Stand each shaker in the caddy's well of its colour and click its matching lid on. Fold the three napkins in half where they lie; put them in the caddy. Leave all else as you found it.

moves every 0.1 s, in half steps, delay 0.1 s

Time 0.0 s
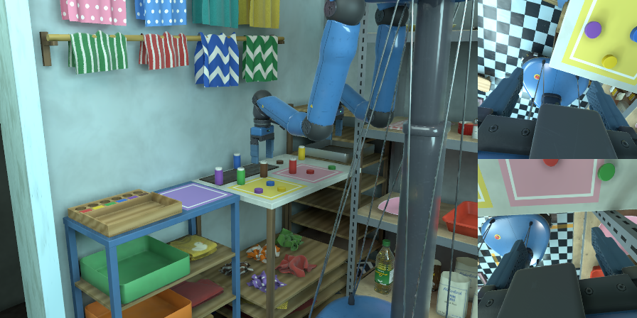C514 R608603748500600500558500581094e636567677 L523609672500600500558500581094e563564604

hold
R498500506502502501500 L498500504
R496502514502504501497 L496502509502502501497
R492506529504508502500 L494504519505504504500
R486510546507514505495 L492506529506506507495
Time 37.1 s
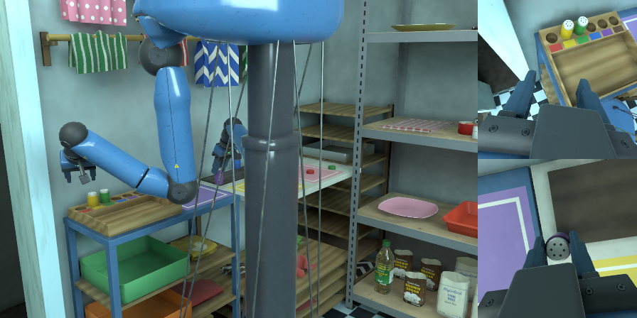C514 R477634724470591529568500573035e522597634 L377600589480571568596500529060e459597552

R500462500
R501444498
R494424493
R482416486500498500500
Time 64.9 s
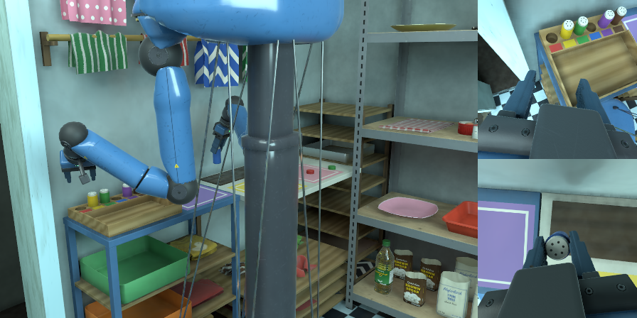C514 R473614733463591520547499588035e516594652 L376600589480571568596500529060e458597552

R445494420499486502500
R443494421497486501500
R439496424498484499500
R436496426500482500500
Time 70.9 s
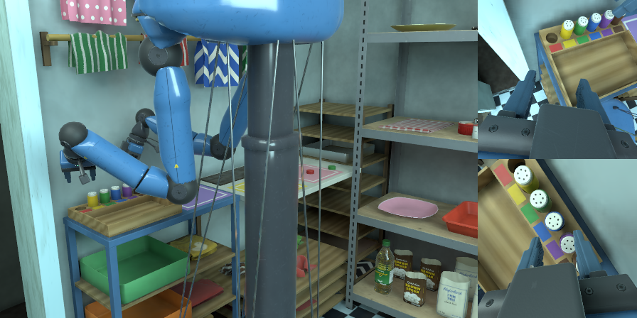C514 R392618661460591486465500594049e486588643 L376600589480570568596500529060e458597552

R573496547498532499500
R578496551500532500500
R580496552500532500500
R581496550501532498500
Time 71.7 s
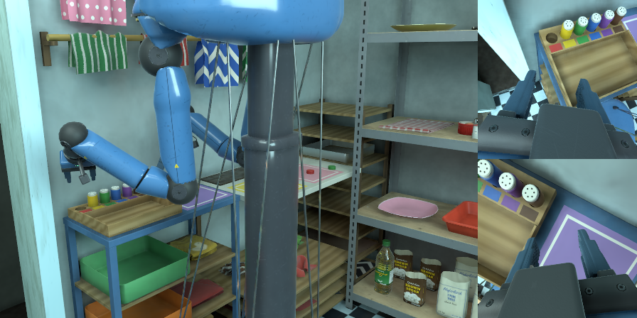C514 R426616683458590505513501599058e510596639 L376600589480570568596500529060e458597552

R582496553501530498500
R582496551501528498500
R582498551501528498500
R582500551501528498500
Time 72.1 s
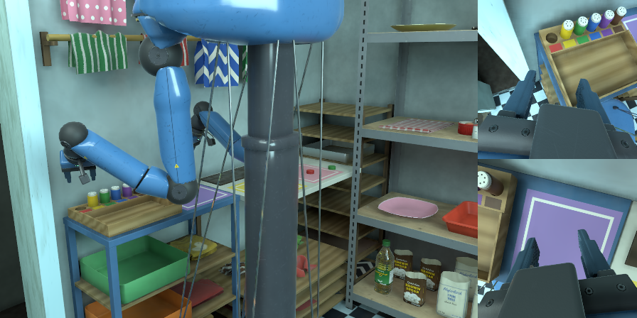C514 R445615695461591515535500594058e518597635 L377600589480570568596500529060e458597552

R585500550500528500500
R585500550502530501500
R585502550501532498500
R583502549501530498500
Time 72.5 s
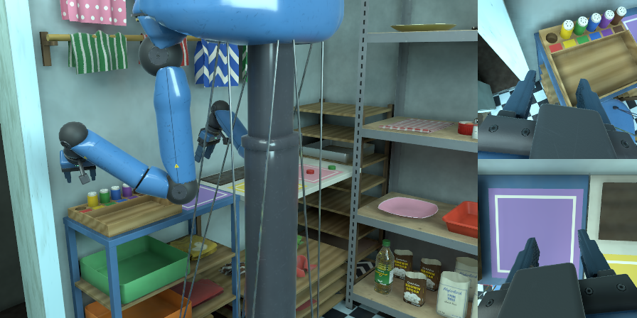C514 R464615706464591523556500583058e522597631 L377600589480570568596500529060e458597552

R581504548501528498500
R585504550501526498500
R587504551501526498500
R587504551501526498500
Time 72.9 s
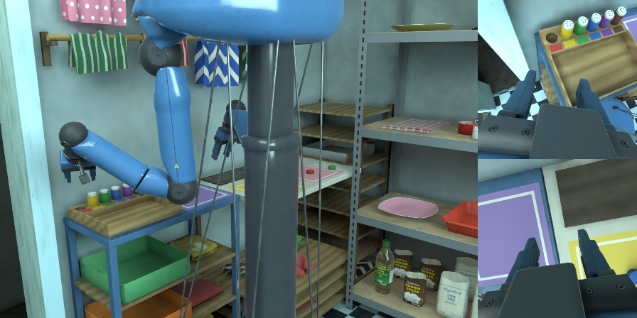C514 R483616717471591530572500570058e523597631 L376600589480570568596500529060e458597552

R587504551500526500500
R585504550500526500500
R585504550501524498500
R588504549501524498500
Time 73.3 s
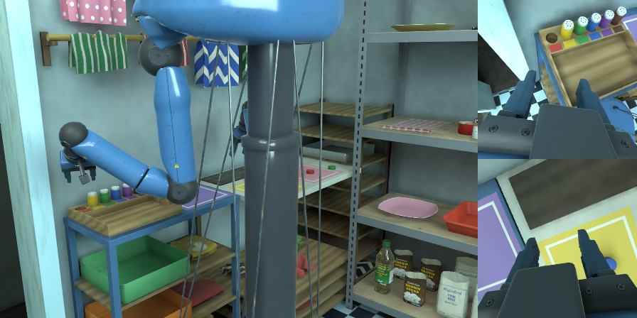C514 R502617727477591535584501554058e523597634 L377600589480570568596500529060e458597552

R589502552501526498500
R587502551501528498500
R588504549501526498500
R586504548501524498500
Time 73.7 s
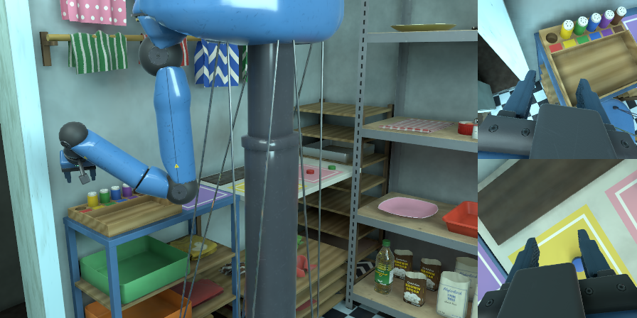C514 R521617738485591539593500536058e524596642 L377600589480570568596500529060e458597552

R586502548501526498500
R586502548500526500500
R585504546500524500500
R587502546501526498500
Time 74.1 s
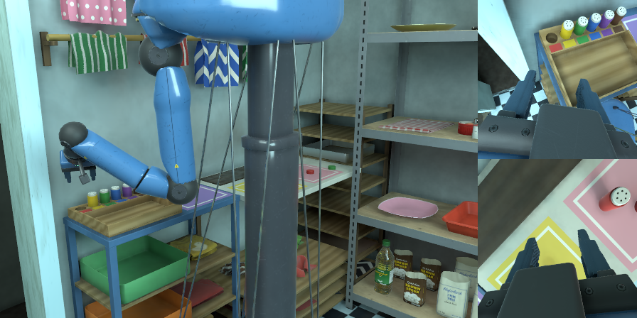C514 R541618749492591541598500518058e528595651 L377600589480570568596500529060e458597552

R589502547501526498500
R579502543501524498500
R564502534501520498500
R546500524501514498500
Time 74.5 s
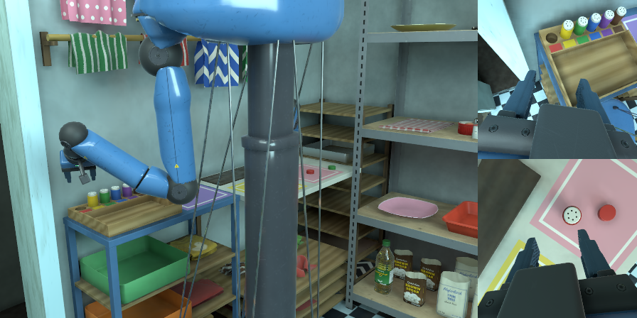C514 R559619759500591542600500500058e533591661 L377600589480570568596500529060e458597552

R527500514500508500500
R512498507
hold
hold
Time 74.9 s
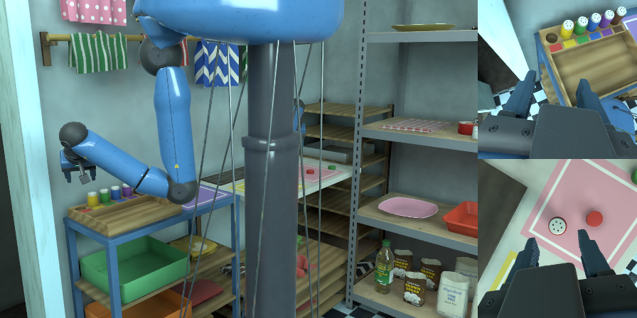C514 R564619762503591542600500494058e536589665 L377600589480571568596500529060e458597552

R500500500
hold
R499502502
R500508504
R501516507
R500526511
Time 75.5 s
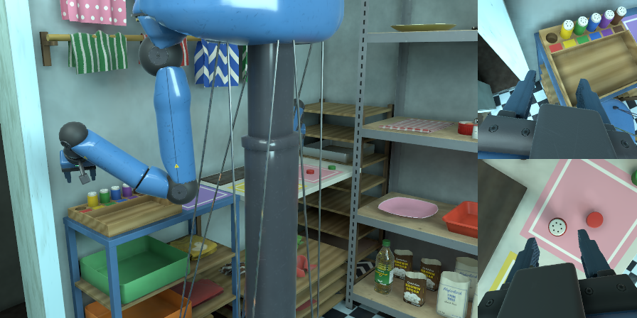C514 R564620762503591542600500494058e536589666 L377600589480571568596500529060e459597552

R500536515502502501500
R502548520
R501550522
R500542520
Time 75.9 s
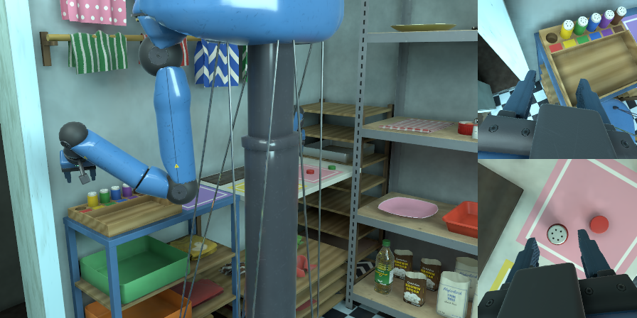C514 R565628766503591542600500494058e536589667 L377600589480571568596500529060e459597552

R501530513
R501518507
R501508503
hold
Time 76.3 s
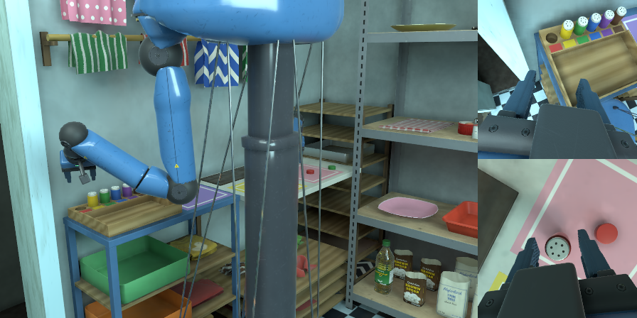C514 R565636769503591542600500494058e537587669 L377600589480571568596500529060e458597552

hold
R500500500500500500460
R500500500500500500460
R500498500500500500460
R500498500500500500460
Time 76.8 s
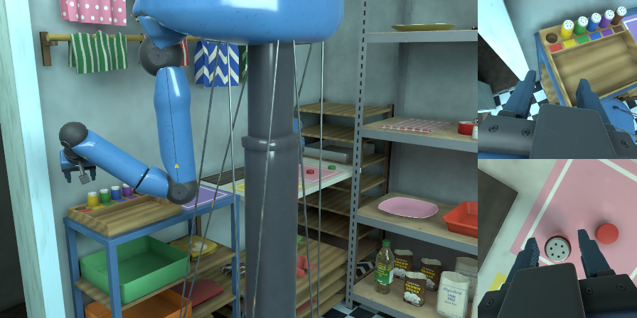C514 R565636769503591542600500494053e537587669 L377600589480571568596500529060e458597552

R500500500500500500462
hold
hold
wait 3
R500490500
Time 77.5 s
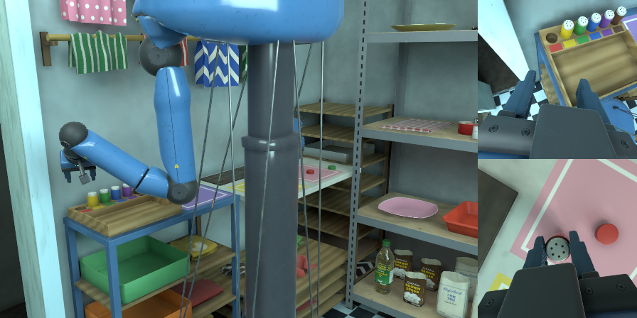C514 R565636769503591542600500494034e537587669 L377600589480571568596500529060e459597552

R500480500
R500462500
R498444499
R488426493
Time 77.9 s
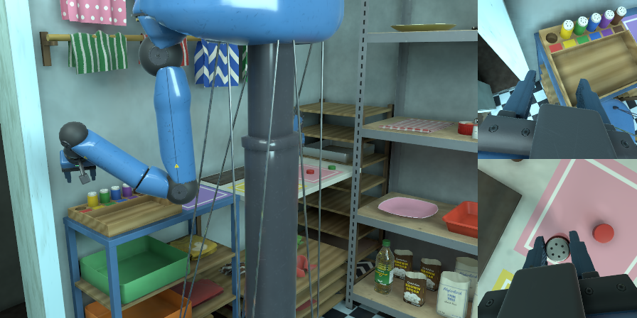C514 R565630769503590543600500494034e537587669 L377600589480571568596500529060e459597552

R476422485500498500500
R461444479500490500500
R448472473500482500500
R432490466500476500500
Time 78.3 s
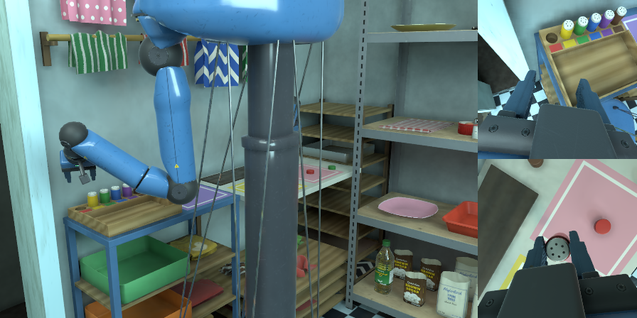C514 R558616765501590543600500499034e535588668 L377600589480571568596500529060e459597552

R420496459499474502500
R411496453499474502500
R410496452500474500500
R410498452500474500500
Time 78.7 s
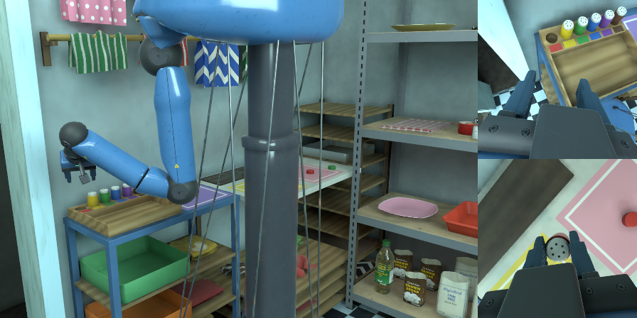C514 R540615756492590542598500518034e530592660 L377600589480571568596500529060e459597552

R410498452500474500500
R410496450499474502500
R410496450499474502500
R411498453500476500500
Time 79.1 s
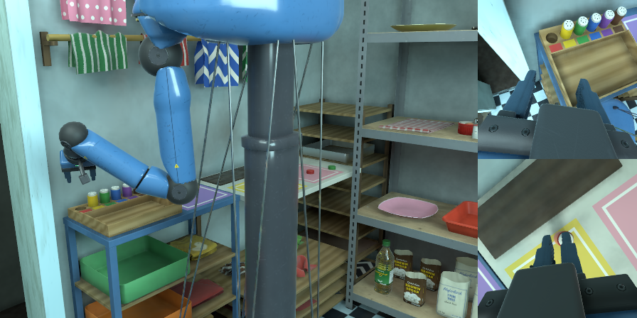C514 R520614745484590540593500537007e525595650 L377600589480571568596500529060e459597552

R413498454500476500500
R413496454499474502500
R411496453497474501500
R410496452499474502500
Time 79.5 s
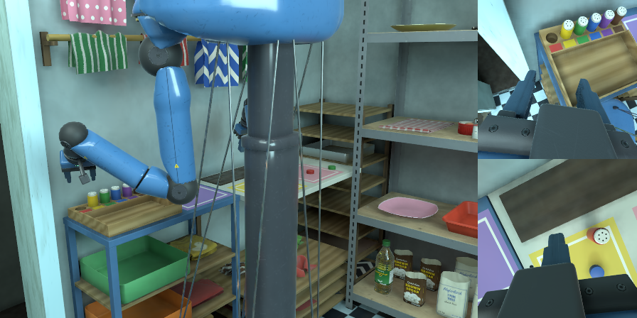C514 R500613734477590536584499554000e522596643 L376600589480571568596500529060e459597552

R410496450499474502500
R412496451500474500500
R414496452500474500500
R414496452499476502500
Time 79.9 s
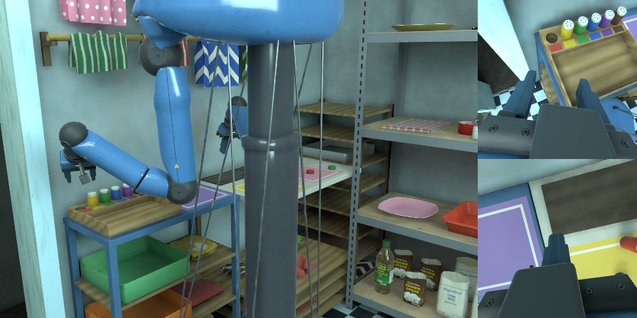C514 R480612723471591531572499570000e520597639 L377600589480571568596500529060e459597552

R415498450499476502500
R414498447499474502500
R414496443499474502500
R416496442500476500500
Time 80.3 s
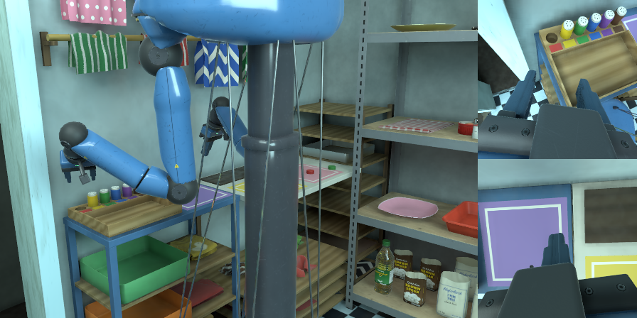C514 R461612712465590525557500582000e519597637 L377600589480571568596500529060e459597552

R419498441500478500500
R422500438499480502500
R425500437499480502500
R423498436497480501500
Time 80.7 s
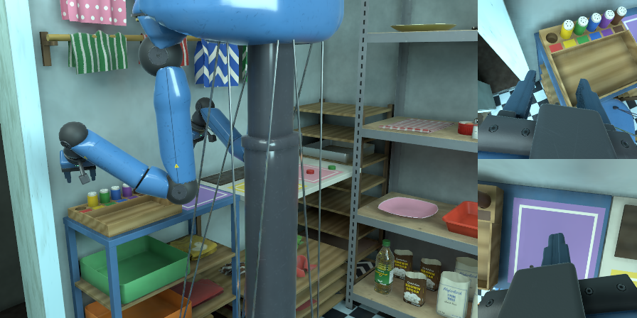C514 R444612698462590519543499590000e516597637 L376600589480571568596500529060e459597552

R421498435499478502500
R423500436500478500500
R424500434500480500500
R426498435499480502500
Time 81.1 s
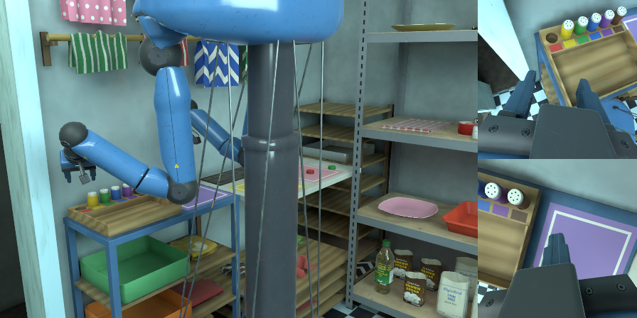C514 R427611683460591512528499596000e511596638 L377600589480571568596500529060e459597552

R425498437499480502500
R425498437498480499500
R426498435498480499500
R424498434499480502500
